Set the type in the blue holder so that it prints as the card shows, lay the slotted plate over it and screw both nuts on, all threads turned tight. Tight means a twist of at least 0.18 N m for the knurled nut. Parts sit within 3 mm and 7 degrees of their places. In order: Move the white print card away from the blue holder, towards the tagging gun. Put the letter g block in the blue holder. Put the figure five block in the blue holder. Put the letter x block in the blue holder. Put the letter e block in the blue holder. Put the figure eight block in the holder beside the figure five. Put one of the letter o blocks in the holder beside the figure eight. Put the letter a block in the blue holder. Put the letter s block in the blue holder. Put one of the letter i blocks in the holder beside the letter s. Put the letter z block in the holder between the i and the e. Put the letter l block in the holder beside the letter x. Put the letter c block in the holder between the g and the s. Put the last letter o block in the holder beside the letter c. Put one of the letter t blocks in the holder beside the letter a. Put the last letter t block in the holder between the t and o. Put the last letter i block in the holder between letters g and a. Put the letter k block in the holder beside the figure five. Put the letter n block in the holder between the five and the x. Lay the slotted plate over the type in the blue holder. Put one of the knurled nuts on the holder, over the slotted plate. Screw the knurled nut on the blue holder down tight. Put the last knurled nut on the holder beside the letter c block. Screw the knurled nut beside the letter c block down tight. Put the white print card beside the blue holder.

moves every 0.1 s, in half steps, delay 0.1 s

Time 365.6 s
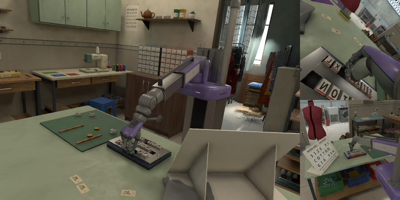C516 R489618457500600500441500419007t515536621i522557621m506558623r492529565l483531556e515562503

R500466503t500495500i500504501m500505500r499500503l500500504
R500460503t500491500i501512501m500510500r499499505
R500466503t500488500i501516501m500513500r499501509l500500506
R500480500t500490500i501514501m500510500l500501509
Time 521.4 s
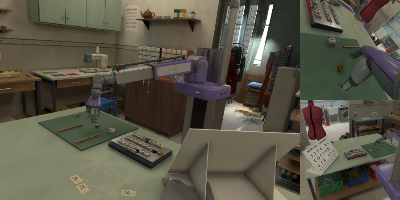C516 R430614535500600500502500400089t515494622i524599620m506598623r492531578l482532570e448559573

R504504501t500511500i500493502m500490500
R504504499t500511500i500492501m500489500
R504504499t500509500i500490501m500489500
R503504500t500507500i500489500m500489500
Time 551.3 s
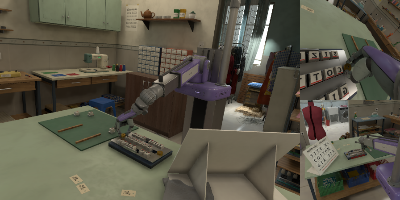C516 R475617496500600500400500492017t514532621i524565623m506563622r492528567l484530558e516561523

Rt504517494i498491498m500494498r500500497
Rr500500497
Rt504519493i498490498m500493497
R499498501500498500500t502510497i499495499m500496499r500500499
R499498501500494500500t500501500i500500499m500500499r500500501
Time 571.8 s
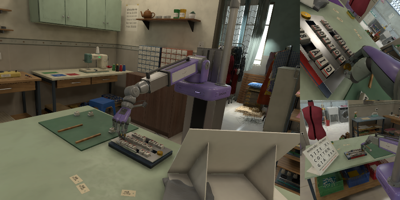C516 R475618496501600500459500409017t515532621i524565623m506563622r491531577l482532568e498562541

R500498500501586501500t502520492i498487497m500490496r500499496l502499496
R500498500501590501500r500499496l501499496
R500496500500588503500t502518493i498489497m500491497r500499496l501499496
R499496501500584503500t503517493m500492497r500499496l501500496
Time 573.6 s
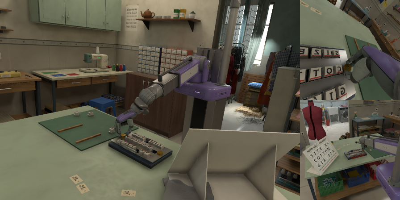C516 R475617496500600501403500475021t515529622i524565623m506564623r492528566l483531557e515561526

R499498504499412499500t498495500i500505500m500505500
R499498504499410501500
R499498501497412500500t498494499i500502499m500505499
R499498501497420500500t500499500m500502500
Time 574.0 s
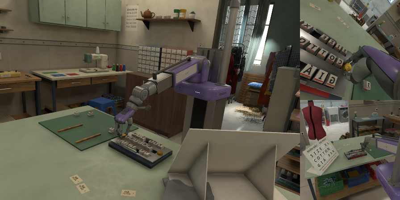C516 R475617496500600501435501424028t514525622i524569623m506568623r492528566l483531557e506561538

R499498501499438499500t501506500i500494500m500496500r499503512l499501514
R499498501499462499500t501505500i500497500m500496500
Rt501505500i500496500m500495500l499502511
R501498501499500499500t501501500i500498500m501500500r500501502
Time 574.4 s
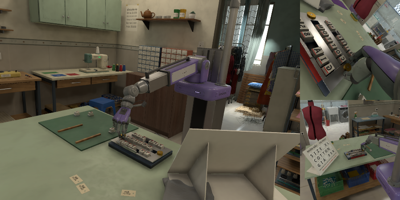C516 R475617496499600501474500404024t515528622i524566623m506567623r491530576l482531567e496561541

R500498503499522499500t502514496i499491499m500494498r500499497l500500499
R500498503500548500500t503526489i498485496m499488495r500499496l501499496
R501498501500570500500t504531485i497482494m499485493r500499496l502499496
R501498501500582500500t504526488i497483495m500489495r500499496l502500496
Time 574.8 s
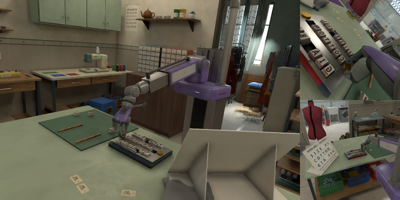C516 R475618496500600500459500409017t515531621i524564623m506563622r491531577l482532568e500561541

R501498501500588500500t504524490m500489496r500499496l502500496
R500496500500590503500t504522491i498484496m500490496r500499496l501499496
R500496500500586503500t504519493i498487497m499492497r500499496l501499496
R500498500501580501500t503514495i498490498m500495498r500499496l500499496
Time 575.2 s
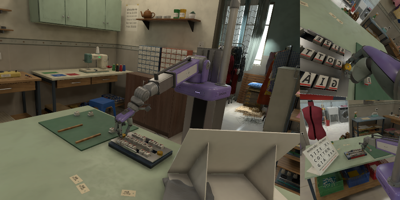C516 R475618496501600500414501448016t514532621i524563623m506563622r491530573l484531563e511561533

R500498500501562501500t503510497i498493498m500497499r500499496
R500498500501538501500t503508498i499494499m500499500r500499496l500500498
Rt502504499i500497500r500500499l500501500
R499498501500500500500t500501500i501500500m500499500r500501502l500500502
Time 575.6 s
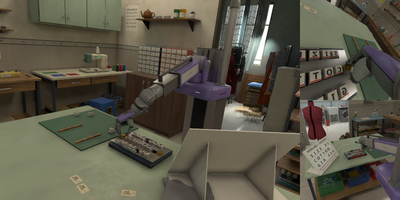C516 R475617496500600500401500490018t513530622i524563623m506563622r491528568l484530558e516562523

R499498501500478500500i500501500m500500499l500500502
R500498503500452500500t501501499i500501500m500501499
R500498503500430500500t501500499i499502500
R500498503500418500500m500502500
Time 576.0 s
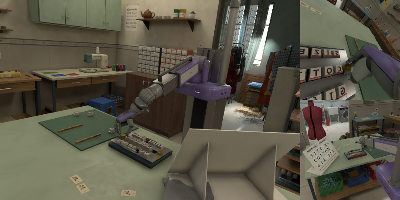C516 R475617496500600500403500475020t514529622i525564623m506564622r491529570l483530560e515561527

R500498503500412500500t500495500i500507500m500505501
R500498503499410499500i500510500m500507501r500501503l500500502
R499496501497414500500t501497501i500507500m500507501l499501508
R499498501497418500500i500501499m500503500r500501506l499501507
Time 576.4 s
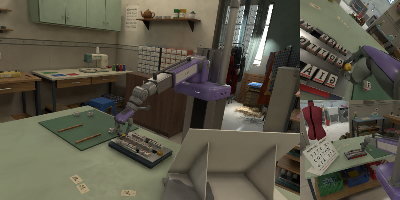C516 R475618496500600501435501424029t514526621i524571623m506569622r491530571l483530560e506561537

R499498501497436500500t501504500i500491499m500496500r500501505l499502508
R499498501497462497500t500505500i500493500m500496500
R499498501i500496500m500496500
R500498503499502499500t500504500i500496500m500496500
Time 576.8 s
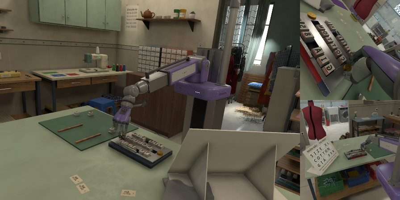C516 R475617496499600500474500403025t515527622i524567623m506569623r491531578l482532569e496562541

R500498503500524500500m500496500
R500498503500548500500t500505498i499497499m500498499
R501498501500568500500t502518493i498490498m500493497r500499496l501500498
R501498501500582500500t504528487i497484495m500488494l501499496
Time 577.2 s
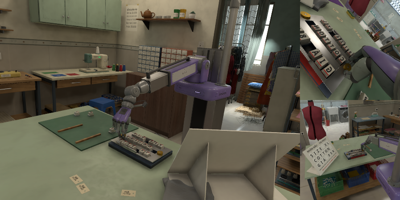C516 R475617496500600500459500409020t515530622i524566623m506565622r491531578l482532570e500561541

R500498500500588500500r500499496l502499496
R500496500500590503500t506526488i497483495m499488495r500499496l502499496
R500496500500586503500t506526489i498484496m499489496r500499496l501500496
R499496499500580503500t506525489i498485496m499490496r500499496l501499496
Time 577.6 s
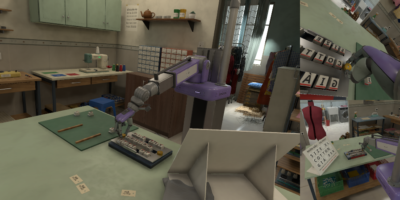C516 R475618496501600500414501449016t513533621i524564623m506563621r492530574l483531565e511561533

R497496500501564501500t505522491i498486496m500492497r500499496l501499496
R497496500501538501500t505518493i498490497m500495498r500499496l501500496
R499496501501516501500t505513495i499493498m500498499r500499496
Rt505510497i499495499m500499500r500499496
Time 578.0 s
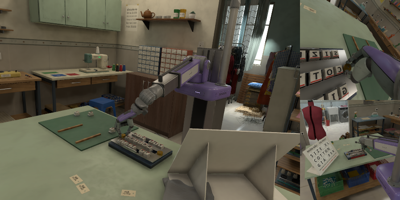C516 R475618496500600499400500491016t513532621i524563623m506562621r492529570l484530560e516562523

Rt505509497i499495499m500499500r500500496l500500498
Rt505513496i498492498m500497499
Rt504515495m500496498r500500497
Rt503512497i499493499m500497499r500500498
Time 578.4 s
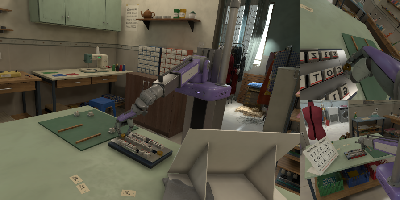C516 R475617496500600500400500492018t515531621i524564623m506563622r492528566l484531557e516562523

R499498501500496500500t501504499i500498500m500499500r499500500
R499498501500488500500t500499500i500501500m500501500r500500501
R499498501500464500500m500501500
R500498500500440500500t500499500i500503500m500502500
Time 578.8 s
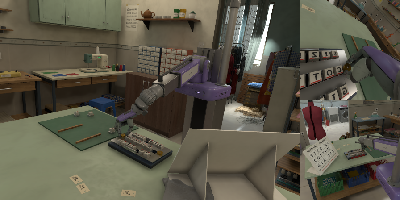C516 R475617496500600500401500489019t515530622i524565623m506563622r492528566l484530556e516562523

R501498501500422500500i501504500m500502500
R500498503499414499500t500497500i500504500m500504500
R499498504499412499500t500496499i500502499m500504500
R497498503499412499500m500502500
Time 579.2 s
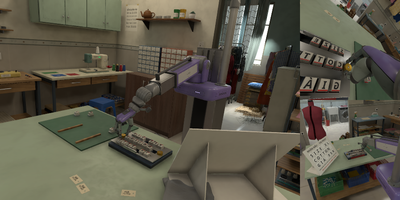C516 R475618496500600501419501442024t515529622i524569623m506566622r492528566l484530556e511561534

R499498501497416500500t499497500
R499496501497424500500t500500501i500499500m500501501r499503512l498502514
R499496501497450500500t500503501i500498500m500498501
R499498501499474499500t500504501m500497501
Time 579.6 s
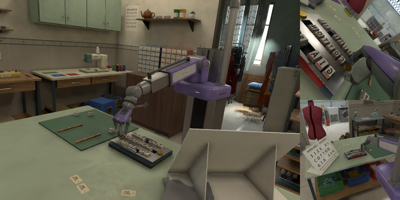C516 R475618496499600501465500406029t515525621i524569623m506569622r492528569l483530559e499561541

R501498501499494499500t500505500i500497500m500496500l500501504
R500498503499510499500t500504500m500496500
R500498503500536500500t500503500i500497500
R500500503501560499500t501506498i499500500m500497499r500500499
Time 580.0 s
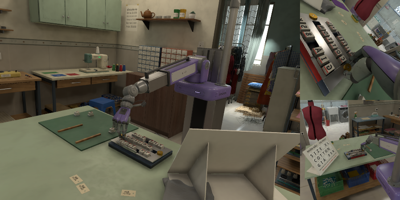C516 R475617496500600500472500404022t515529622i524566623m506565623r491531579l482532570e497562541

R501500501500578500500t502518493i498493498m500491496r500499496l501500498
R501498501500586500500t503520492i498490498m500490496l502499496
R501498499499588501500i499489497r500499496
R501498499500590503500t504520492i499488497m500490496r500499496l502499496
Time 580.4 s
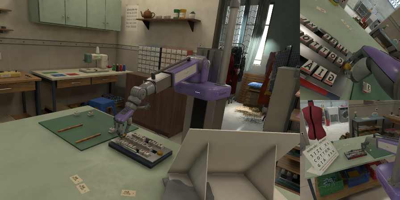C516 R475618496501600500429501429017t514533621i523566623m506563622r491531576l482532568e507561537

R500496500500586503500t504517494i499491498m500493497r500499496l501499496
R499496499501574501500t505517494r500499496l501499496
R499496499501550501500t505515495i498493499m499494498r500499496l501499496
R499496499501526501500t504511496i499495499m499496498
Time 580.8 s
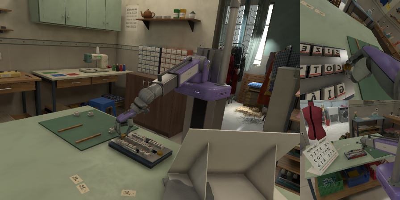C516 R475618496501600500402501481016t513532621i524564623m507562622r492529572l483530563e515562526

R500498500501506501500t502504499i500499500m500499500r500500501l500500501
R499498501500490500500t500501500i501500500m501500500
R499498501500464500500t500500499i500501500m501501500r500501502
R500498500500440500500t500500499i500501500m500501500l500501502
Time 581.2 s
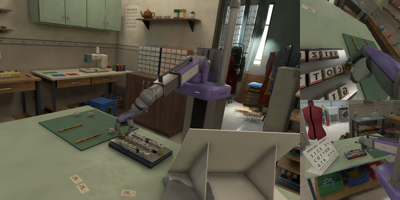C516 R475617496500600500401500489018t513531622i524565623m506563622r492529572l483530562e516562524

R500498500500422500500t500500499i500501500m500502500
R500498503499414499500t500498500i500503500m500503500
R500498503497412500500t500497500m500504499
R499498501497412500500t500497500
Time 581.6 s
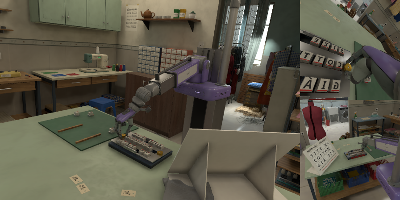C516 R475618496500600501419501441022t513529621i524567623m506566622r492530573l483531563e510561534

R497498503497418500500t500498500i500500499
R499496501499426499500t502500501i500498500m500501501r500502505l499502507
R500496503499450499500t502503501i500496500m500498501
R499498501499474499500t502504501i500498501
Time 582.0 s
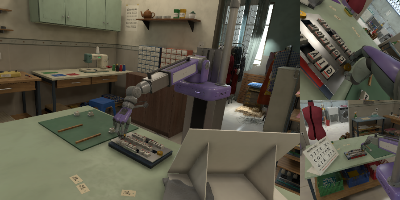C516 R475618496499600501465500406027t513527621i524568623m506569622r492530574l483531565e499561541

R501498501499494499500t501504500i500497500m500496500
R501498501499510499500t501506498i499497499
R500500503499536499500t502519493i498490497m499492497r500499496l501499498
R500500503501560499500t503522491i498489497m499491496l501499496
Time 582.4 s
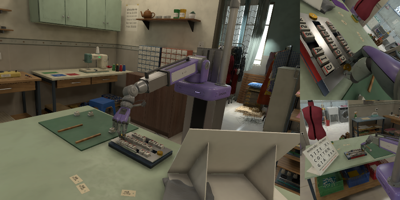C516 R475617496500600500472500404021t515530622i524565623m506565623r492532578l482532570e497562541

R501498501500578500500t502516494i498491498m500494497r500499496l502499496
R500498500500586500500t503517493i498489497m500494497r500499496l502499496
R500496500501588501500t503520492i498487497m500493497r500499496l501499496
R500496500501588501500t504522491i498486496m500491497r500499496l501499496
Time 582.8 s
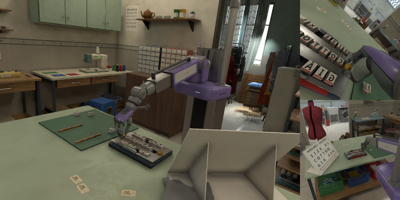C516 R475618496501600500429501429017t514532621i524565623m506564621r492531574l484531565e507561537

R499496501500584503500t504524489i498485496m500490496r500499496l501499496
R499496501500574503500t505524490i497486496m500491496r500499496
R499496501501550501500t504522491i497488497m500492497r500499496l500500498
R499496501501526501500t504520492i497489497m500493497r500499496
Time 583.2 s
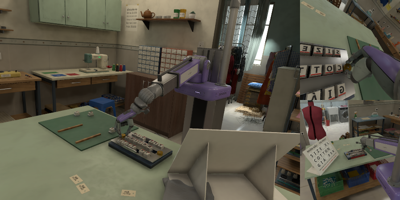C516 R475618496500600499402500480016t514532621i524564623m506563621r492529570l484530560e515562526

R499498501503510500500t504518493i498490498m500495498r500499496l500501499
Rt504515494i499492498m500496498r500500496l500501499
Rt504513495m500497499l500501499
R497498503500500500500t504512496i499493498m500497499r500500497
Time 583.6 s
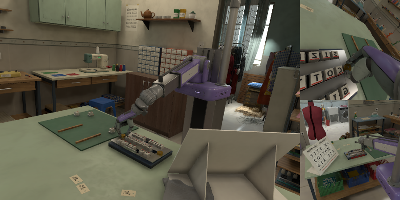C516 R475618496500600500400500492017t514532621i524564623m506563622r492528566l483530558e516562522

hold
R499496501500498500500t502507498i499497499m500499499r500500499
R499498501500494500500t500501500i500500501m500501500r500500501
R499498501500476500500t500500499i500501500
R500498503500450500500t500500499i500501500m500501500
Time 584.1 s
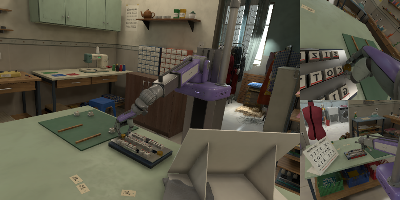C516 R475617496500600500401500489020t514530622i524565623m506564622r492528565l483531557e516562523

R500498503500430500500t500500499i500501500m500501500
R500498503500418500500i500502500m500501500
R500498503500412500500t500497500i500504500m500503500
R497498503499410499500i500504500
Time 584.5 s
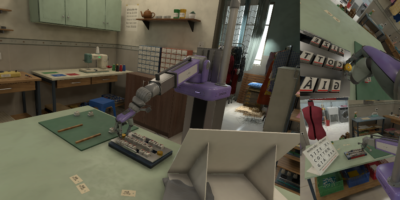C516 R475618496500600501419500442023t514529621i524567623m506566622r492528566l483531557e512561533

R497496503499412499500i500504500
R499496501497420500500t500499500m500499500
R499498501497438500500t501502501i500494499m500499501r499503512l499502514
R499498501497462497500t501503501m500498501
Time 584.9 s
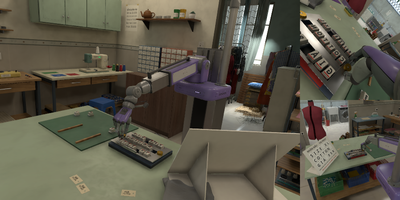C516 R475617496499600501464500407028t514526621i524571624m506568622r492528566l483531558e500561540

Rt501503501m500497501
R501498501499500499500t500504500m500496500
R501498501500522500500t501509497i499496499m500496498r500500499l501500500
R501500501500548500500t503522491i498489497m500491495r500499496l501499497
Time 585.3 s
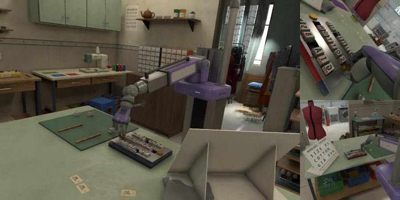C516 R475617496500600500473500404021t514528622i524564623m506564623r492532578l482533570e496562541

R501498501500570500500t505530486i497484495m499487493l501499496
R501498501500582500500t505528488i498486496m499488495r500499496l502499496
R500498500500588500500t505528487i498484495m499486494r500499496l502499496
R500496500501590501500r500499496l501500496
